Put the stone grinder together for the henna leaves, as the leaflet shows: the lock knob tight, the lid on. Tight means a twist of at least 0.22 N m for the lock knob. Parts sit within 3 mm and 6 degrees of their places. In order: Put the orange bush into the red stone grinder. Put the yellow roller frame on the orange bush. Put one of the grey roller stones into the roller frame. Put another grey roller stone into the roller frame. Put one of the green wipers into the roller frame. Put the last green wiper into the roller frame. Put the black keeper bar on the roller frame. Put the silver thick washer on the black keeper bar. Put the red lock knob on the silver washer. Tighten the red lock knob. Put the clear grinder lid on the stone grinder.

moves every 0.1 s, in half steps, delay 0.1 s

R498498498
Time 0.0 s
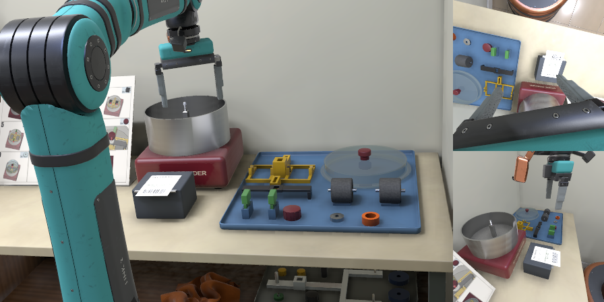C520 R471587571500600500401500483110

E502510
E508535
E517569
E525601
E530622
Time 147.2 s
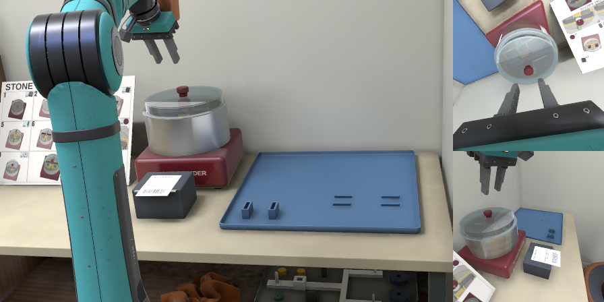C520 R454574623520589542410500543039

hold
hold
hold
hold
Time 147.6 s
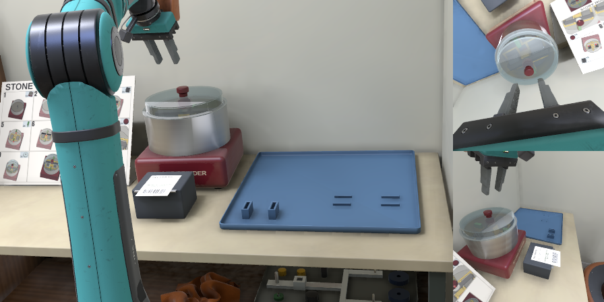C520 R455574623519589541410500543039

hold
hold
hold
hold
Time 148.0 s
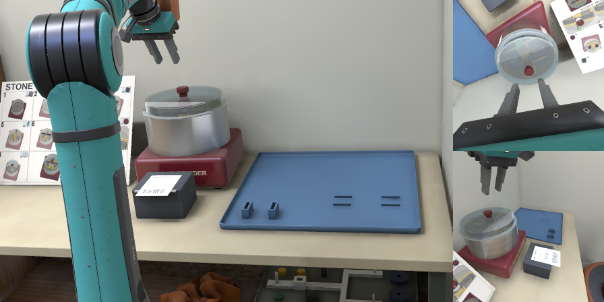C520 R455574623519589541410500543039

done
